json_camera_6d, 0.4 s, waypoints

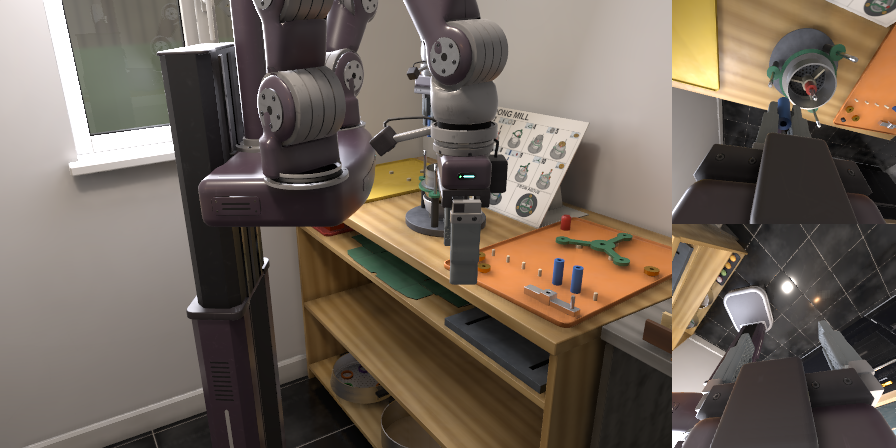R 144 34 647, 5 93 36, -12 37 -92, 94. L 259 -277 1499, 2 94 33, 55 27 -79, 19. Base. Camera 572, -5 -93 -36
{"right": {"position": [0.144, 0.034, 0.647], "rotation": [0.992, -0.001, -0.128, -0.118, 0.366, -0.923], "gripper": 0.094}, "left": {"position": [0.259, -0.277, 1.499], "rotation": [0.833, -0.196, 0.518, 0.554, 0.267, -0.789], "gripper": 0.019}, "base": [0.000, 0.000, 0.000]}

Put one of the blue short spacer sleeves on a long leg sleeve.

{"right": {"position": [0.145, 0.034, 0.647], "rotation": [0.992, -0.001, -0.128, -0.118, 0.366, -0.923], "gripper": 0.094}, "left": {"position": [0.258, -0.253, 1.515], "rotation": [0.853, -0.185, 0.488, 0.522, 0.283, -0.804], "gripper": 0.000}, "base": [0.000, 0.000, 0.000]}
